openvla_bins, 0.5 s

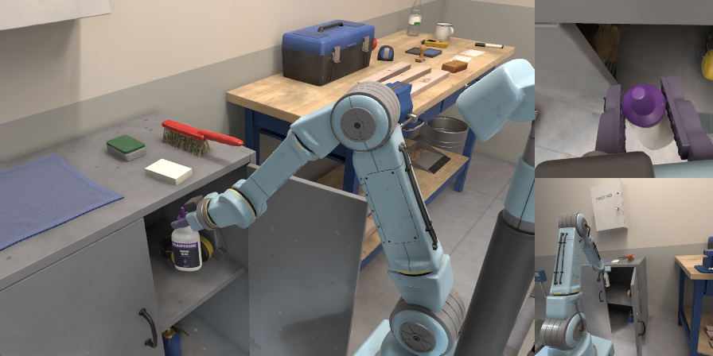R -206 105 1046, -80 27 54, 39 -45 81, 29. Base. Camera 1467, 1 -86 -50

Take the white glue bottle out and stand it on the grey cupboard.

130 57 64 129 124 126 72 128 128 128
